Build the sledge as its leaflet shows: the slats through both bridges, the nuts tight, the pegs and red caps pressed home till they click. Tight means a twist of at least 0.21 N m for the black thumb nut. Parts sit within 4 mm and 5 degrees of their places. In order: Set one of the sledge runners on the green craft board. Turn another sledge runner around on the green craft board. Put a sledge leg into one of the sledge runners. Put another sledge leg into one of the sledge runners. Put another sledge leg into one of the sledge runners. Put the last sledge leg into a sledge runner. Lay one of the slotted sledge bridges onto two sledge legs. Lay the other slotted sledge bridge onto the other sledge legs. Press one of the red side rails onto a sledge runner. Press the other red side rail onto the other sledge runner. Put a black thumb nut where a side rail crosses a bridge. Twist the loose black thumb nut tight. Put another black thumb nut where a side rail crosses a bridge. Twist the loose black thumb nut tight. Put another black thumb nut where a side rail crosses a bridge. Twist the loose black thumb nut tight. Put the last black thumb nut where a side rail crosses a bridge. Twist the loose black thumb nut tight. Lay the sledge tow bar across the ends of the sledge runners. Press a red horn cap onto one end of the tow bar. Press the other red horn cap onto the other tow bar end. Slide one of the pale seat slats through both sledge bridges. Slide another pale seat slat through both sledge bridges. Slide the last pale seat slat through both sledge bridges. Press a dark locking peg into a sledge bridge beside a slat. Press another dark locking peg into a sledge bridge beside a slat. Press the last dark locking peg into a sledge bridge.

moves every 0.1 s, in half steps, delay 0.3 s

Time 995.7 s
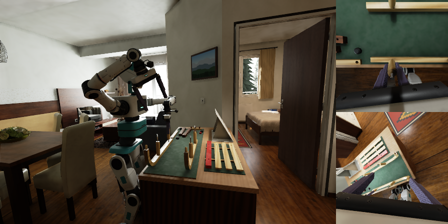C508 R483517460533591525426542447128e398493458 L496598590500600500487500401025e510525664

L500510500
hold
hold
L502500501500500500515
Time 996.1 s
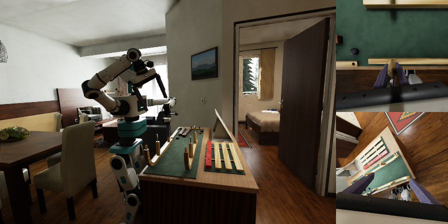C508 R483516460533591525426542447128e398493458 L496603590500600500488500401025e510529664

hold
hold
hold
L500500500
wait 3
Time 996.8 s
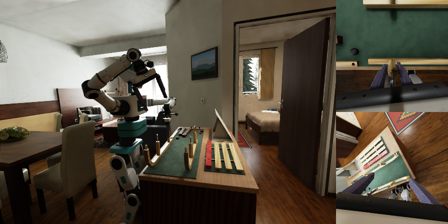C508 R483517460533591525426542447128e398493458 L497603590500600500488500401040e510529664

L500474500
L500446500
L500420500
L498406499
L497402495500496500500
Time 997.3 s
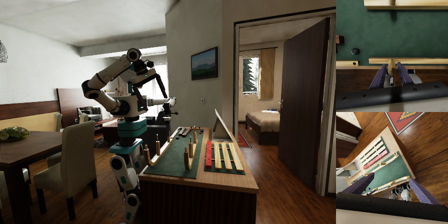C508 R483516460533591525426542447128e398493458 L497597590500600500488500401040e510526665

L497410491502492501500
L495436484501486503500
L493464477501478503503
L491486468501472503500e504480468
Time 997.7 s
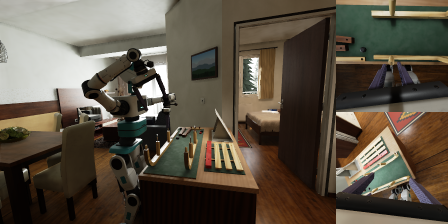C508 R483516460533591525426542447128e398493458 L496579590501600499490499401040e509518664

L489498461499468504500e503484463
L488506458499464504500
L488514458499464504500
L488526458499464504500
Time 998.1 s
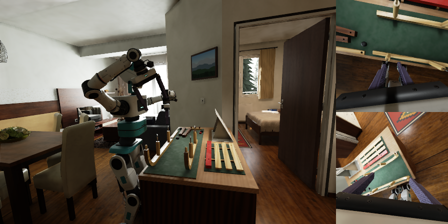C508 R483516460533591525426542447128e398493458 L494572584499600500508500400043e510512658

L488538458497464503500
L488544458497464503500
L488544458497466503500
L490544459497466503500
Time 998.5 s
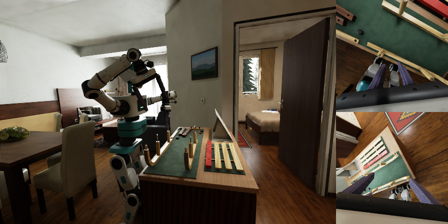C508 R483517460533591525426542447128e398493458 L492576575496600499535500406043e511512650

L488546458497464503500
L488546458497464501500
L488544458497464501500
L488544458495464503500
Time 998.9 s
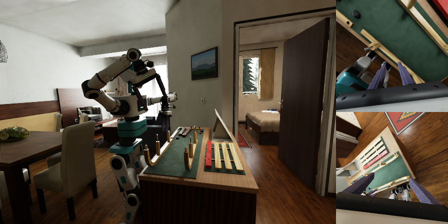C508 R483516460533591525426542447128e398493458 L489586565494600496559500419043e511516642

L488546458495464503500
L491544457496466501500
L491544457496466501500
L490542459496466501500
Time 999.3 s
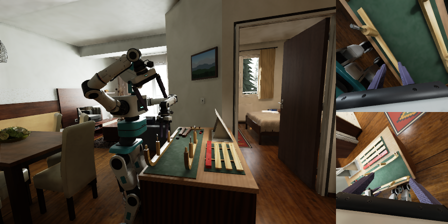C508 R483516460533591525426542447128e398493458 L486597555494599492581500442043e511523632

L489542463496466501500
L493532470497474501500
L495520482497484501500
L499510489498492499500
